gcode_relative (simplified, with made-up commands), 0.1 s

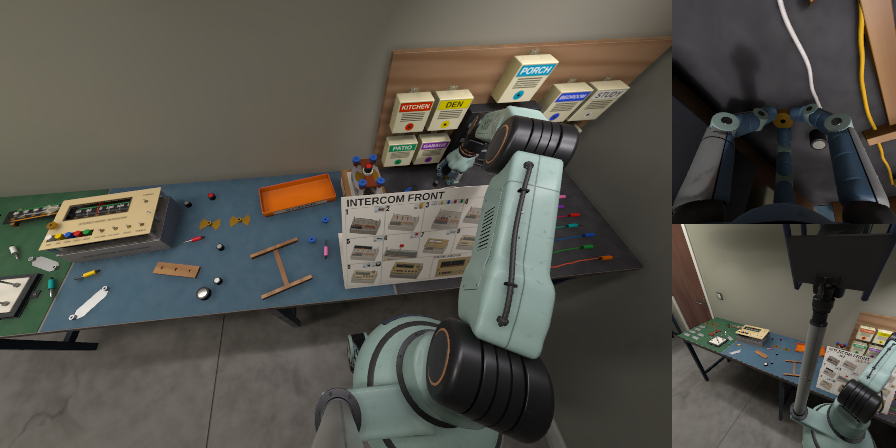R 615 -300 16, 11 0 -99, -50 86 -6, 18, tips 0 -18 146, 14 8 146, -15 9 146. Base. Head -5 60. Camera 35 204 713, 50 -4 -87, -9 -100 0

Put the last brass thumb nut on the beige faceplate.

G91 G1 X0.0 Y0.0 Z1.4 A0.0 B0.0 C0.0 S3.7
